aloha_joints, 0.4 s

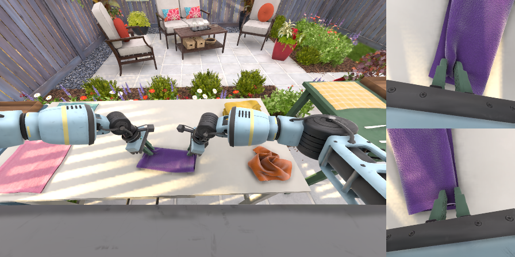R joints 93 19 -98 91 -104 58 -15, 463 15 808, 2 33 -94, 100 -4 1, 16. L joints 108 46 -118 99 -82 46 -47, 467 201 806, -2 -33 -95, -100 6 0, 16. Torso joints 452. Base. Head 0 52. Camera 162 0 1360, 62 0 -78, 0 -100 0
[1.877, 0.794, -2.062, 1.724, -1.430, 0.804, -0.823, 0.15, 1.617, 0.335, -1.705, 1.587, -1.808, 1.016, -0.256, 0.15, 0.452, 0.000, 0.000, 0.000, -0.001, 0.899]

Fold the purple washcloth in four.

[1.878, 0.798, -2.064, 1.732, -1.436, 0.802, -0.816, 0.15, 1.616, 0.337, -1.706, 1.595, -1.813, 1.016, -0.248, 0.15, 0.452, 0.000, 0.000, 0.000, 0.001, 0.898]
